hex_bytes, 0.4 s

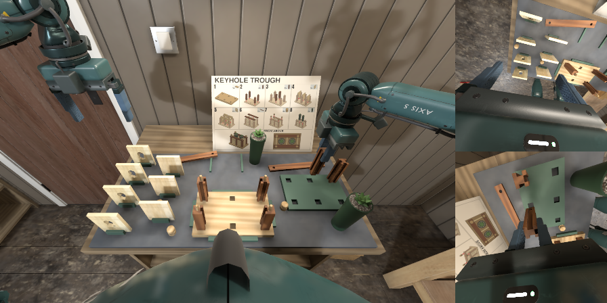R 288 396 385, 0 100 1, 0 1 -100, 24. L -294 245 365, 0 100 -1, 100 0 0, 110. Base. Head 0 45. Camera 555, 0 71 71, 100 0 0

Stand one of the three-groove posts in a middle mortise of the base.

5388C64E6800800800FF8800800800800800800000800800800800800
